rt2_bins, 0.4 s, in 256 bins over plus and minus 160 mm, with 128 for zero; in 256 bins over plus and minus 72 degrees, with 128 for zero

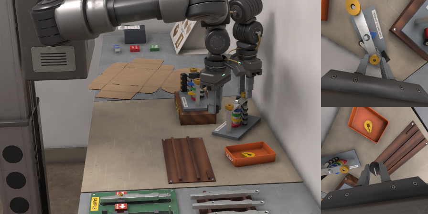R 499 -127 137, -1 0 -100, -58 -82 0, 26. L 628 58 112, 0 0 -100, -39 92 0, 33. Base. Camera 269 -1597 730, 4 93 -37, 100 -5 -2

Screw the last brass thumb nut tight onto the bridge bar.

0 128 128 128 128 128 128 255 128 128 128 128 128 128 208 128 128 128
